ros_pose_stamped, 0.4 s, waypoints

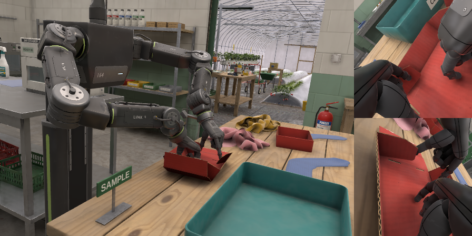R 494 -41 9, 1 0 -100, 59 81 0, 43, tips 12 2 99, 12 78 101, 5 37 62, -8 34 55, -18 33 50. L 540 57 36, 0 0 -100, -94 35 0, 60, tips 13 10 103, 14 -88 104, 5 -36 62, -8 -34 56, -18 -33 50. Base. Camera 862 -899 394, -43 87 -23, 89 46 8
right_pose: {position: {x: 0.4943, y: -0.0413, z: 0.0093}, orientation: {x: 0.310, y: 0.951, z: 0.000, w: 0.005}}
right_gripper: {position: 0.0429}
right_thumb: {thumb_x: 0.0123, thumb_y: 0.0017, thumb_z: 0.0994}
right_index: {index_x: 0.0125, index_y: 0.0778, index_z: 0.1006}
right_middle: {middle_x: 0.0052, middle_y: 0.0367, middle_z: 0.0623}
right_ring: {ring_x: -0.0080, ring_y: 0.0335, ring_z: 0.0550}
right_little: {little_x: -0.0182, little_y: 0.0327, little_z: 0.0500}
left_pose: {position: {x: 0.5401, y: 0.0566, z: 0.0362}, orientation: {x: 0.571, y: -0.821, z: -0.001, w: 0.001}}
left_gripper: {position: 0.0599}
left_thumb: {thumb_x: 0.0128, thumb_y: 0.0103, thumb_z: 0.1033}
left_index: {index_x: 0.0136, index_y: -0.0879, index_z: 0.1042}
left_middle: {middle_x: 0.0050, middle_y: -0.0364, middle_z: 0.0620}
left_ring: {ring_x: -0.0084, ring_y: -0.0336, ring_z: 0.0557}
left_little: {little_x: -0.0178, little_y: -0.0331, little_z: 0.0503}
base: {forward: 0.0000, left: 0.0000, turn_left: 0.000}

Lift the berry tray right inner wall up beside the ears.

right_pose: {position: {x: 0.4944, y: -0.0418, z: -0.0017}, orientation: {x: 0.307, y: 0.952, z: -0.001, w: 0.002}}
right_gripper: {position: 0.0418}
right_thumb: {thumb_x: 0.0104, thumb_y: 0.0037, thumb_z: 0.0996}
right_index: {index_x: 0.0134, index_y: 0.0789, index_z: 0.1014}
right_middle: {middle_x: 0.0052, middle_y: 0.0367, middle_z: 0.0624}
right_ring: {ring_x: -0.0080, ring_y: 0.0335, ring_z: 0.0542}
right_little: {little_x: -0.0181, little_y: 0.0327, little_z: 0.0495}
left_pose: {position: {x: 0.5255, y: 0.0796, z: 0.0718}, orientation: {x: 0.453, y: -0.892, z: -0.009, w: 0.004}}
left_gripper: {position: 0.0344}
left_thumb: {thumb_x: 0.0129, thumb_y: -0.0086, thumb_z: 0.0914}
left_index: {index_x: 0.0126, index_y: -0.0716, index_z: 0.0935}
left_middle: {middle_x: 0.0050, middle_y: -0.0364, middle_z: 0.0619}
left_ring: {ring_x: -0.0086, ring_y: -0.0334, ring_z: 0.0563}
left_little: {little_x: -0.0176, little_y: -0.0333, little_z: 0.0503}
